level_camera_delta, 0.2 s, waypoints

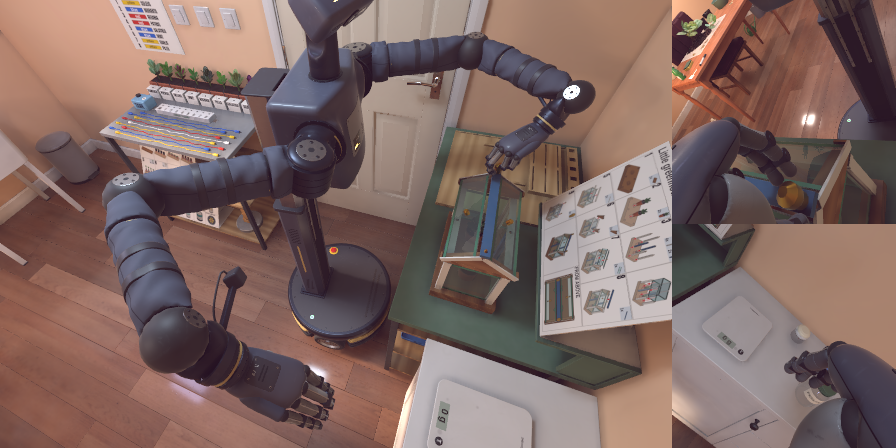R -113 556 109, 0 100 0, 96 0 -26, 96, tips 15 -12 123, 21 106 124, 4 106 125, -13 107 122, -28 104 102. L 405 630 663, -4 100 2, 95 3 30, 32, tips 15 -23 124, 24 -70 125, 7 -70 125, -10 -40 65, -22 -40 57. Base. Camera 913, -6 79 61, 100 8 0

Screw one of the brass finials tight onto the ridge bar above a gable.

R500499502500500500500t500500500i500500500r500500500 L499499502499450499501t500500500i500500500r500500500l500500501 B500500500
